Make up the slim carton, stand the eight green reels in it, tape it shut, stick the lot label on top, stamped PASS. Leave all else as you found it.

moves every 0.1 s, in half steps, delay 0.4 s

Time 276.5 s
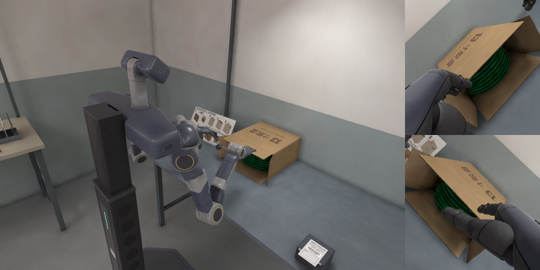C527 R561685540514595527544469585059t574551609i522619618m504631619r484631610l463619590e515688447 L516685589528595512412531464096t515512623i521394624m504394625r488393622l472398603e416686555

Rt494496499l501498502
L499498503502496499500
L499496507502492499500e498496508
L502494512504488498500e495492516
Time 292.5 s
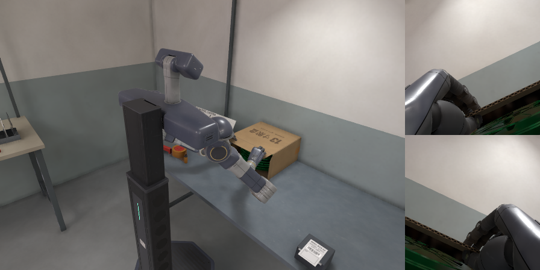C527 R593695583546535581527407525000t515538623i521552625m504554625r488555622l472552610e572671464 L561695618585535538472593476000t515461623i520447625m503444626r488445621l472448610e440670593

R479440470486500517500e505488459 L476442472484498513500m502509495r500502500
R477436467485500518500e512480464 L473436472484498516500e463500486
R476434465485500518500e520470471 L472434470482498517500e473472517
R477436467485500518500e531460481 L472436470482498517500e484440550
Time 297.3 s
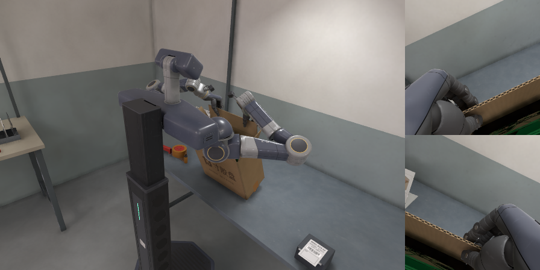C527 R565631546485595527571491569000t516537624i527549625m504551624r488552621l473550609e594613453 L531631580526595485428509431000t515462624i520449624m504448625r487447621l471449609e437609613

R535508538t501530486i493485493 L535510538e523506501
R534510536500500500500 L535510538l503503499e519504501
R532510533 L533510535e519506501
R532510528 L529510532e519508501
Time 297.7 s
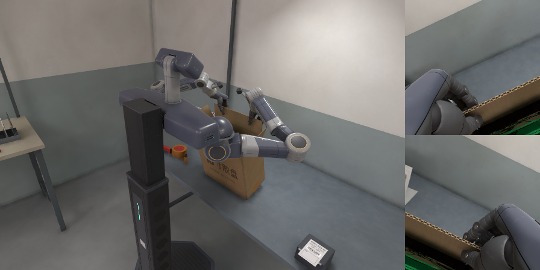C527 R573632554480596521572499570000t517537624i527549625m504551624r488552621l473550609e594614459 L539632589520596480428501431000t515462624i520449624m504448625r487447621l471449609e443610614

R530510525 L526510527502498499500
R526510522t504528486i502482492 L523510526
R525510520e500506516 L522510524
R522510520e499502514 L520508523
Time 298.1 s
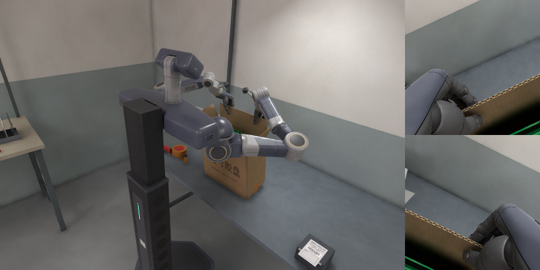C527 R581635562479596521571500570000t514538624i517551625m503552625r488553621l471550609e594616463 L548635597520596478428499431000t515461624i520449624m504448625r487447621l472449609e447611614

R519508517e500504516 L517508518
R515506515e501504513 L513506516
R514504513e500502512 L512506514
R511508512t502521491i498486494m501496498e499502510 L511508512t503479491i500509496m500504498l501503499
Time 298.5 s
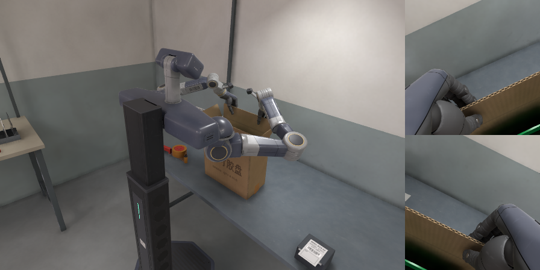C527 R587638568479596521571500570000t515539624i521551626m503552625r488553621l472551609e594617466 L554638602520596479428500431000t515461624i520448624m504448625r487447621l472449609e451613614

R510508510t500507497i499495498m500499499r500499500l500499500 L509506511t501493498i500503499m500501500r500501500l500501500
R507504508t500499500i500501500m500501500r500501500l500501500 L507504508t500501500i500499500m500499500r500499500l500499500
R502502504t500498500i501502500m500502500r500503500l500502500 L502502504t500502500i500498500m500498500r500498500l499498500
R500500500t500497500i501504500m500504500r500504500l500503500 L498500501t500503500i500497500m500497500r500496500l500497500
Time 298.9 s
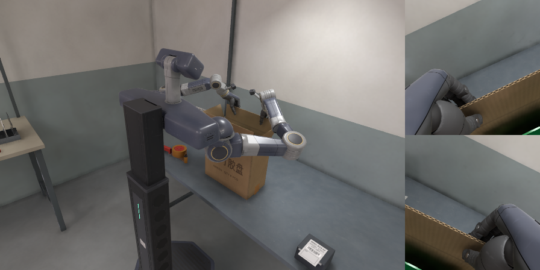C527 R591640572479596521571500570000t515539624i522551626m504552625r488552621l472551609e594618469 L557640606520596479428500431000t515461623i520448624m504448625r487447621l472449609e453615614

Rt500496500i500504500m500505500r500505500l500504500 Lt500504500i500496500m500495500r500495500l500495500
Rt500489500i500517500m500512500r500508500l500516500 Lt500512500i500487501m500489500r500486500l500483500
Rt500482501i499519500m500517501r500519500l500521500 Lt500517500i500483501m500484500r500483500l500478500
Rt500486500i500517499m500516500l500517500 Li500484501r500486500l500483500
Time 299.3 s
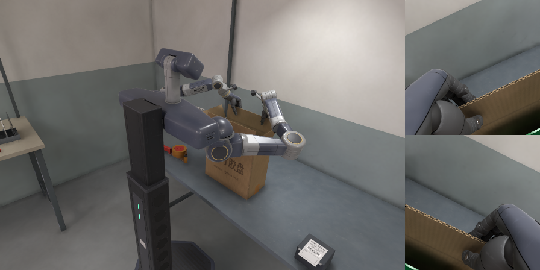C527 R592641573480596521572500570002t515536624i522553626m504554625r488554621l472552609e594618470 L559641608520596479428500431002t515463624i520446624m504446625r487446621l472447610e454615614

Rm500511500r500512500l501510500 Li501490500m500489500r500491500l501491499
R497494499m500505500l500506500 L499494498l501496499
R497482499t500499500i500501500 L499484498
R499470498 L499470498
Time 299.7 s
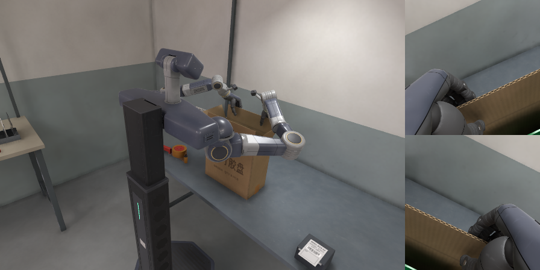C527 R592641574480596521572500570032t515523624i521570626m504569625r488568621l472570610e594618470 L559641608520596479428500430030t515477624i520432625m504432625r487430621l472428610e454615614

R498456496 L498454496e510470497
R498444496 L496444497
R496440493 L493440495
R491444484502500499500 L486444492502500499500
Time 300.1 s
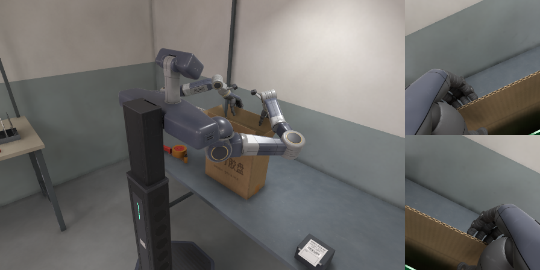C527 R592639574480596521572500570043t515518624i521576625m504576625r488576621l472578610e594616470 L559639608520596479428500430042t515482624i521425625m504425625r487424621l473422609e455614613

R480454463504500495500e501480472 L464454484504500495500
R471464439507500492500e502488446 L439464472507500492500
R460472419510500490500e502500428 L417472461510500490500e423496501
R454476409512500489500e499508419 L405476456512500489500e414502497
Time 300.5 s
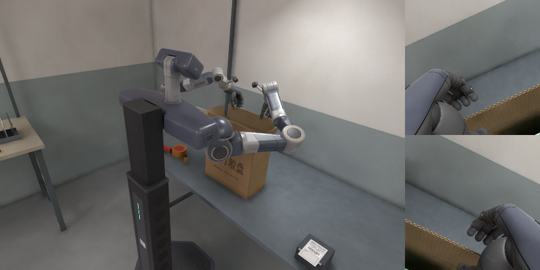C527 R592627573480596521572500570043t515518624i521576625m504576625r488576621l472578610e594611471 L558627608521596479428500430042t515482624i521425625m504424625r487424621l473422609e456607613

R453480402512500489500e493512417 L402480456512500489500e414510493
R456482403510500490500e487516418 L405482456510502490500e416512489
R457484410510500490500e484518425 L408484457510502490500e418514484
R459486417509498491500e482518430 L414486460509500491500
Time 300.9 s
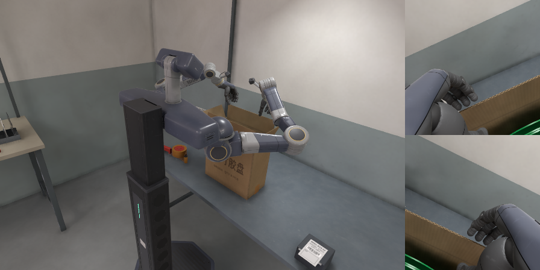C527 R586620559486595528572490569043t515518624i521576625m504576625r488576621l472579610e594609456 L544620602527595486429510430042t515482624i521425625m504424625r487424621l473422609e440606613

R470490437506498494500 L436488471505500493500
R481492460504500495500 L460492481503500496500
R492496482 L482496492502502499500
hold
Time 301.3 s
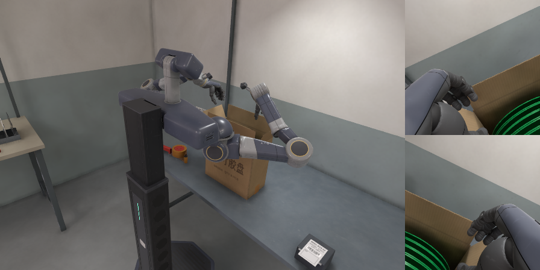C527 R576616539495593536570478568043t515518624i521576625m504576625r488576621l472579610e590613439 L524616593535593494430522432042t515482624i521425625m504424625r487424621l473422609e421608609

hold
hold
hold
hold
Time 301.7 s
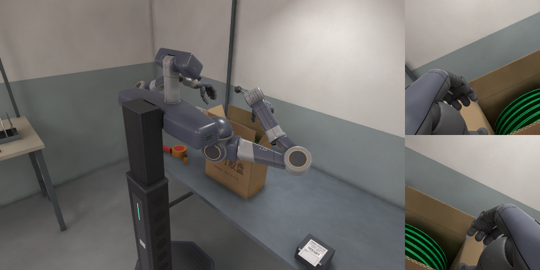C527 R573614532498592539569473567043t515518624i521576625m504576625r488576621l472579610e588614435 L517614590538592497430526433042t515482624i521425625m504424625r487424621l473422609e417610608

R498498496
hold
hold
L498498496
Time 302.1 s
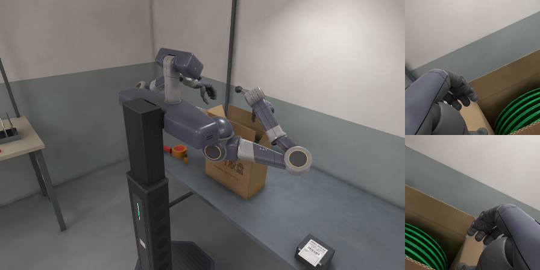C527 R573614532498592538569474567043t515518624i521576625m504576625r488576621l472579610e588614435 L517614590538592496430526433042t515482624i521425625m504424625r487424621l473422609e417610608

hold
hold
Lt504498501i500496500m500499501
Lt528485499i501480499m500487503r500495501l500499500
Lt548463487i503458492m500461501r499480501l497491499
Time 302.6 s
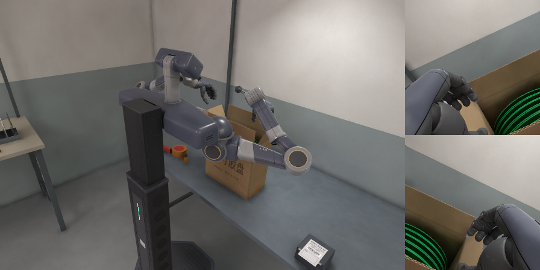C527 R573614532498592538569474567043t515518624i521576625m504576625r488576621l472579610e588614434 L517614589538592496430526433042t515482624i521425625m504424625r487424621l473422609e417610608

Lt548444469i504445479m500441489r497459495l492478493
Lt522435456i504454474m500440476r496444481l490468486
Lt495447461i502477483l491468481
Li501492492l495478484
Lt487487491i501496495m500494493r499490491
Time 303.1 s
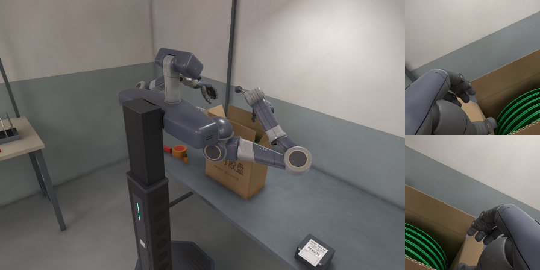C527 R573614532498592538569474567043t515518624i521576625m504576625r488576621l472579610e588614434 L517614589538592496430526433049t554460619i523394622m504398629r487411623l471416609e417610608

Lt493496499r499493493l499495495
Rt500498500i500503500
Rt500486501i500517499m500509500r499504501 Li500499499
Rt500467497i500536493m500528497r499515500l499510498 Lt499500500r500499499l499499498
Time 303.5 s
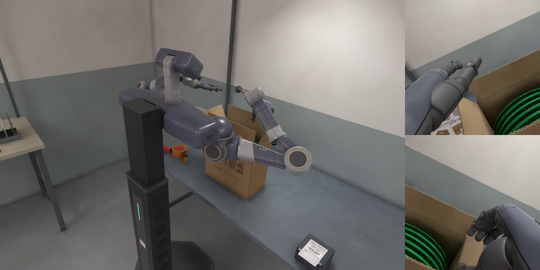C527 R573614532498592538569474567043t515518624i521576625m504576625r488576621l472579610e588614434 L517614589538592496430526433029t560399575i526360600m504349605r483362604l461380589e417610608

Rt500455487i500545485m500539491r499535494l499521494
Rt500461483i499533486m500542485r500545486l497534485
Rt498477486i499518489m501526488l498532482 Ll500499499
Rt500491493i500509494r501517491l499524481
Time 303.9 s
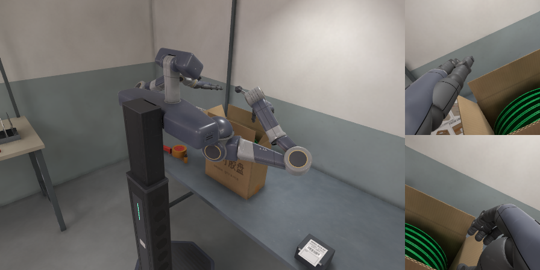C527 R573614532498592538569474567058t515510625i521586625m504581625r488578622l472579610e588614434 L517614589538592496430526433030t556396575i527357597m504347602r482356598l460377585e417610608

Rt500497496m500506496r500510493 Ll500498498
Rm500504497l500506493 Ll500498498
Rr500504497 B497497500
B488489498
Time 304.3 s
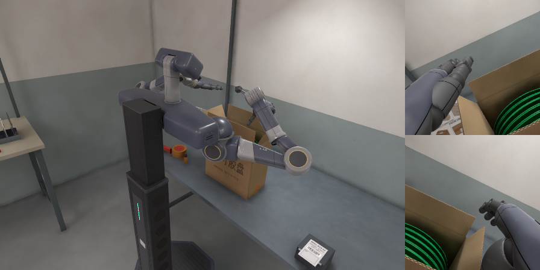C527 R573614532498592538569474567096t514466609i521626610m504626612r487624610l470616593e588614434 L517614589538592496430526433030t555396575i527357597m504347602r482355598l460378586e417610608

R497498495 B478481497
Ll500501501 B474477497
B479481498
hold
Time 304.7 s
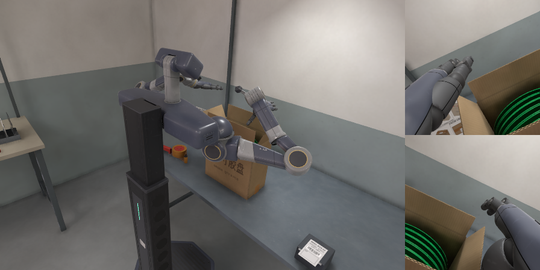C527 R573615531498592538569474567096t515464606i521630607m504630608r487631604l470625584e588614431 L517615589538592496430525433030t555397575i527357597m504347602r482355598l460376584e417610605

hold
hold
hold
hold
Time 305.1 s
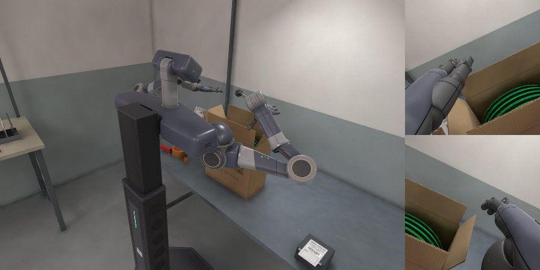C527 R572614514498592539570473566096t515464606i521630607m504630608r487631604l469625584e587614419 L516613572538592497430527434030t555397575i527357597m504347602r482355598l460377585e417610594

hold
hold
hold
hold
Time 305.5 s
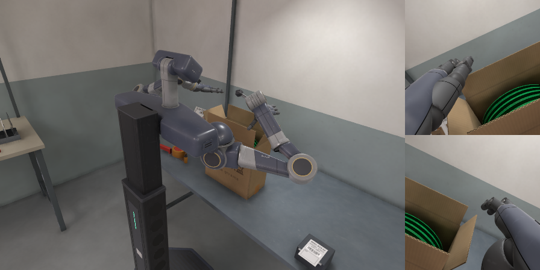C527 R572615520498593538570474567096t515464606i521630607m504630608r487631604l469625584e587614420 L517615578538592495430525433030t555397575i527357597m504347602r482355598l460377585e417610595

hold
R500500504501494497500 L494506510503506501500
R504502507503484496500 L487512521505514502500
R511506519503470494500 L481524545508526502500
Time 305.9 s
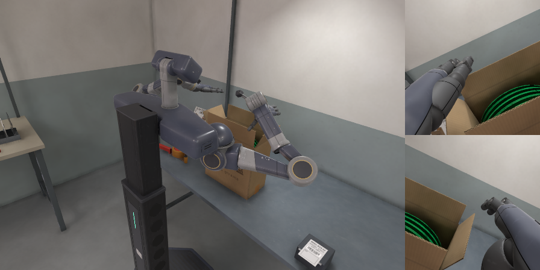C527 R572614517498592539570474566096t515464606i521630607m504630608r487631604l469625584e587614420 L517614575538592496430526434030t555397575i527357597m504347602r482355598l460377585e417610595

R515510531505460493500 L475538566509538504500
R517512539506454490500 L472546582511544503500
R518514540508450489500 L470548587514548504500e486582475
R519514540508448489500 L468548586516550505500e498558483
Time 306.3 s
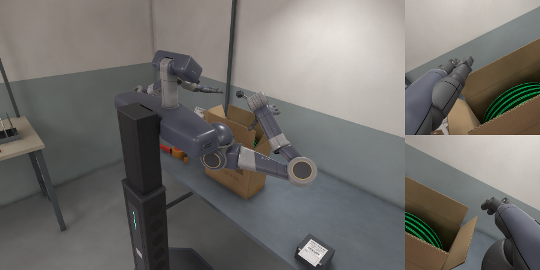C527 R573615519497592539566473570096t515464606i521630607m504630608r487631604l469625584e587617420 L516616578537593496426526438030t555397575i527357597m504347602r482355598l460377585e415615594

R520512537508448489500 L468548584516550505500e510540492
R520512537508450489500 L468548584516548505500
R521512539507450487500 L470548583516548505500
R519514540507448487500 L471546580515546506500
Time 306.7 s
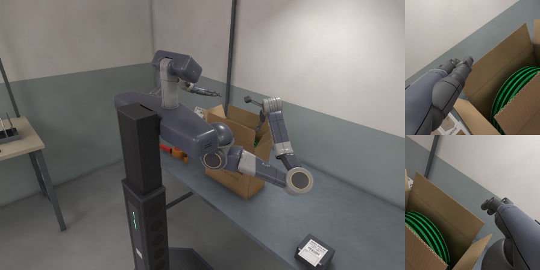C527 R577618528488591540532465588096t515464606i521630607m504630608r487631604l469625584e588633427 L509627598531595491408528471030t555397575i527357597m504347602r482355598l460377585e411638589

R519512540508448489500e509500561 L473540572514542504500
R519512540508450489500 L479528553511530503500
R519510538507450487500 L486516533508518502500
R518510536507452487500 L493506513505510502500
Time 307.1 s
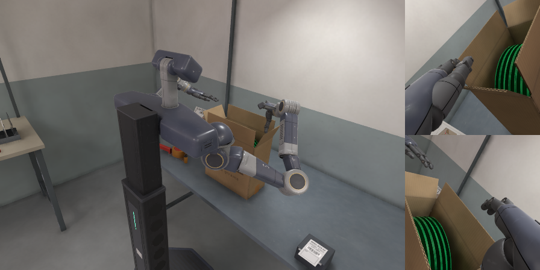C527 R581620536481590539498460592096t515464606i521630607m504630608r487631604l469625584e589638436 L503636614526596491404526505030t555397575i527357597m504347602r482355598l460377585e414641589

R518510533508456489500
R514508525505468493500
R508504514503480494500
R502502504501490497500
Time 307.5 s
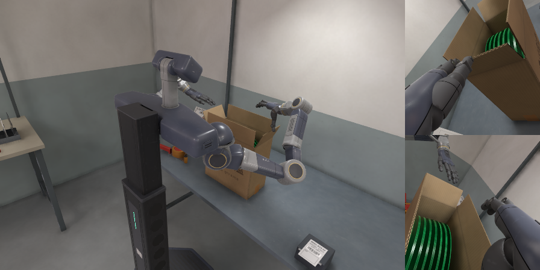C527 R585623545474590534460457581096t515464606i521630607m504630608r487631604l469625584e591636451 L499643626522597492407523529030t555397575i527357597m504347602r482355598l460377585e420639593

hold
hold
R501498497
hold
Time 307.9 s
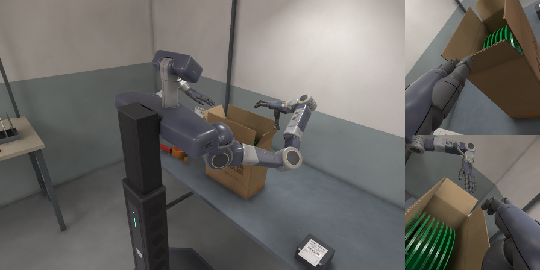C527 R588625551471591531437458566096t515464606i521630607m504630608r487631604l469625584e591631464 L499644627521597493408522531030t555397575i527357597m504347602r482355598l460377585e421638593

L499498498
hold
R500500496
hold
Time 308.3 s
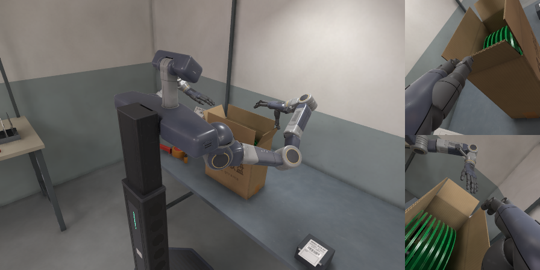C527 R588625551470591530437458566096t515464606i521630607m504630608r487631604l469625584e591630465 L499644627521597493408522531030t555397575i527357597m504347602r482355598l460377585e421638593

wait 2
R497510499 L502508495
R496522500502500499500 L506518490
R492536502e496522493 L512532484e496518493
R489544506e494526494 L518540479
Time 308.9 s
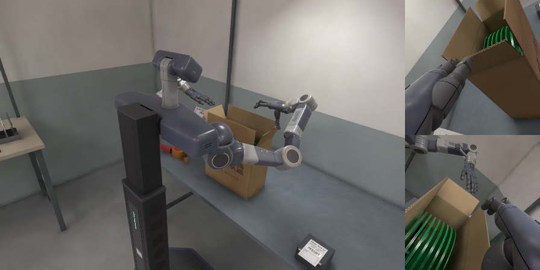C527 R588625551471591530437458566096t515464606i521630607m504630608r487631604l469625584e591631464 L499644627521597493408522531030t555397575i527357597m504347602r482355598l460377585e421638593

R485534510e494522501 L525530470
R479522516e495514507 L531514465
R475502521 L537500459499500498500
R474492523 L539494455498500496500m500500501
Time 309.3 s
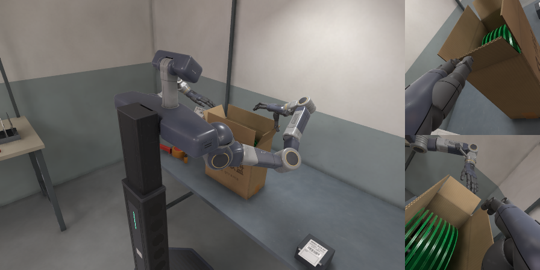C527 R587631552471591531437458565096t515464606i521630607m504630608r487631604l469625584e590635463 L501649625521597493408522531030t555397575i527357597m504347602r482355598l460377585e420642592

R470492528499500498500 L540504457499500494500i501500500m501500501
R466494530 L539516458498500492500m502499499
R464502534498500496500 L535528460498500492500i500499500m502499498
R460510536495500496500 L531538465498502492500m503497496e506532483
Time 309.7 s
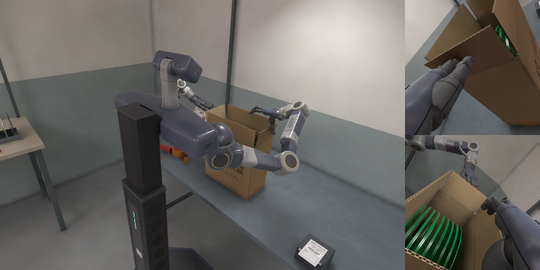C527 R584635555471591530437458565096t515464606i521630607m504630608r487631604l469625584e589637464 L507652619522597493407523530029t555397575i526357597m503347602r482355598l460377585e421645591

R460516536494500494500 L526544472498502492500
R464524534494500494500 L520544478499502494500i500501501m504498498
R467530532494500494500e493496524 L514544483500502496500i500502502m505499499
R471534530493500492500t500500501 L508538489501502497500i501502501
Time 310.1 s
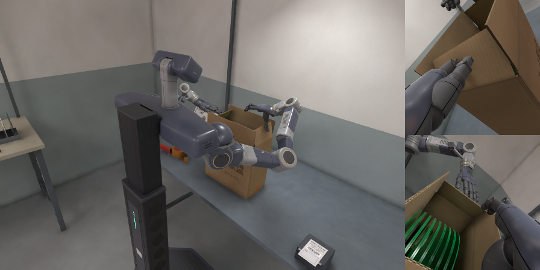C527 R576635564473592529436460566096t515463606i521630607m504630608r487631604l469625584e588635471 L516656609528596491409529529029t555397575i527356597m502348603r482355598l460377585e423654587

R473538526492500490500t500501501 L505526493i501501500m503501502
R474542523490500490500 L502516495501502502500i502501501m502502503
R477544520486500487500 Lm501502503
R481544515485500485500 L499506498m501503503
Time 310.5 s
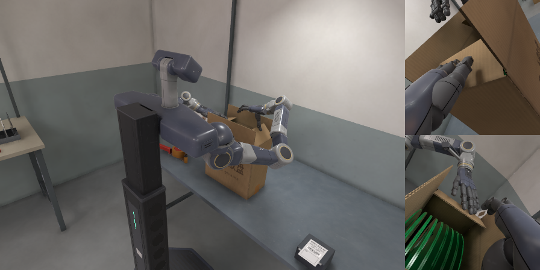C527 R570640570477594524435466568096t515463605i521630607m504630608r487631604l469625584e586635475 L520664606533594489411535528031t555397575i526356596m504345600r482355598l460377585e424660584

R484544509484502484500t500501502 Li502502502
R487540505483502482500 Li502502503m500504503
R490530503485500485500t500502502 L495502498i502502503
R492526502491500491500 L489498501m500503504r501501501
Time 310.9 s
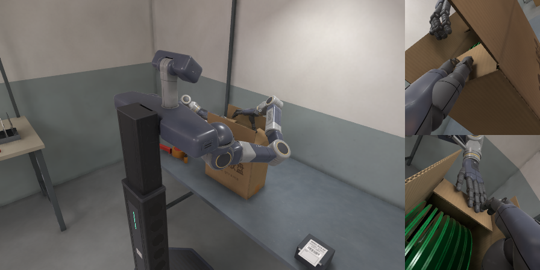C527 R564649576487598514432481571096t515463605i521630607m504630608r487631604l469625584e584633482 L521667605535593489411537528032t555397575i526355595m506344599r482355597l460377585e424662582

R492518502496500497500 L479488507i501501501m500503503
R494514501 L470474512i499500500m499501502
Rt502502503 L464464509501500502500m499499499
Rt502503503 L458454503501498502500i499500499e474476507
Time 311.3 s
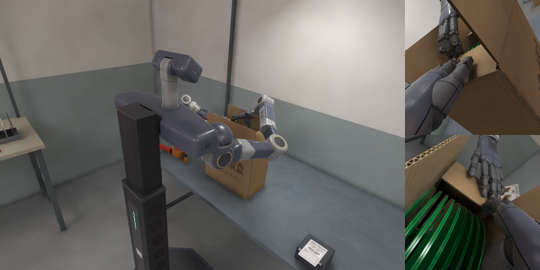C527 R563656577499600502431497572096t514463605i521630607m504630608r487631604l469625584e583630486 L521667605535593489411537528031t555397575i527356596m506346600r482355597l460377585e424662582

Rm500502499e503500496 L451440490501492502500
Rt502503503 L446430477499488503500r499500499
Rm500503499 L447424470498486501500
R495504498501500502500m499504499 L452426467500488500500
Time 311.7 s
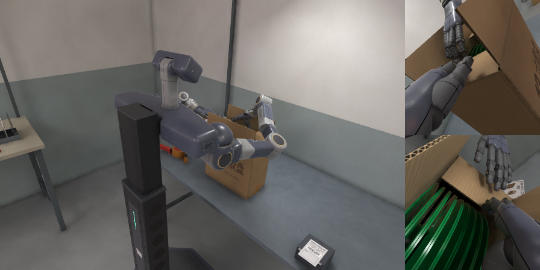C527 R563657577501600500431501573096t514463605i521630607m504629609r487631604l469625584e582630487 L514661607534594490411535529029t555397575i527357598m505347603r483356598l460377585e420658583

Rt502503504 L463444475500490500500r500499500
Rm500505498 L477466483498494501500
Rt502503503 L489484492
L496494497500500500500
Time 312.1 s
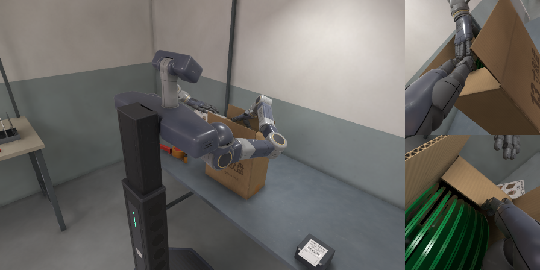C527 R563658577501600500431501572096t515463605i521630607m504628609r487631604l469625584e582629487 L503646602534594493408534520029t555397575i527357597m505347602r482356597l460377585e411654581

Rm501506497
Rt502503502
hold
Rm500507497
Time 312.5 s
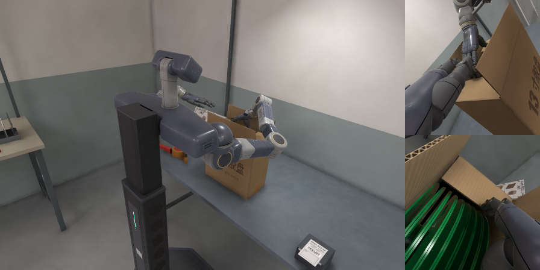C527 R563658577501600500431501572096t515464606i521630607m504629609r487631604l469625584e582629487 L499639599533594494407534517029t555397575i527357597m505347602r482355597l460377585e409652581

hold
L500502500
hold
Rm500508497
Rm500508496
hold
L497498490e495496498
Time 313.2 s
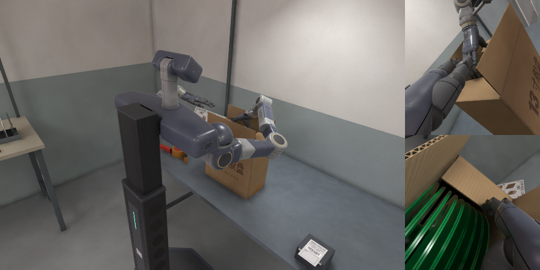C527 R563658577501600500431501573096t515464606i521630607m504629609r487631604l469625584e582629487 L499639599534594494407534517029t555397575i527357597m505347602r482355597l460377585e410652581

Rt502503502m500508495 L497498479500498500500e491496496
Rm500509495 L498496455501496502500
L499494428500496504500
R494502501 L499492411500496504500
Rm500509495 L500492404500496504500
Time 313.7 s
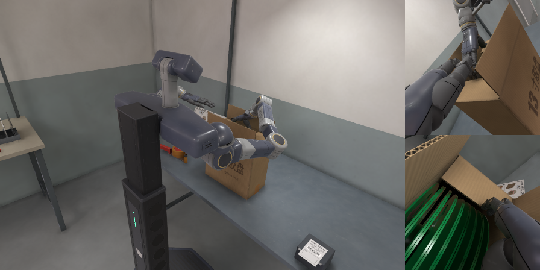C527 R563658577501600500431501573096t515464606i521630607m504629609r487631604l469625584e583629487 L499639598533594494407534517029t555397575i527357597m505347602r482355597l460377585e409652581

L500496404500494504500e488486500
L500498409500494504500e491480505
Rt502502502m500510495 L502508426e497490504
L507524455499498503500
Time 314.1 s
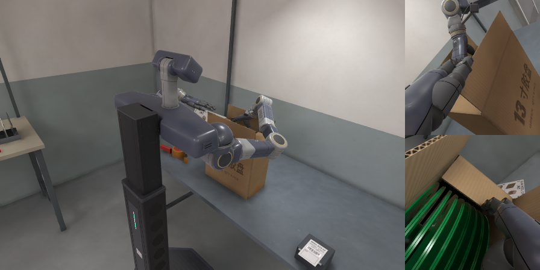C527 R563658577501600500431501573096t515464606i521630607m504629609r487631604l469625584e582629487 L499638579530595496406531513029t555397575i527357597m505347602r482355597l460377585e406652579

L511534487
Rt502501501 L520534512
L527528528
L534518536499500498500
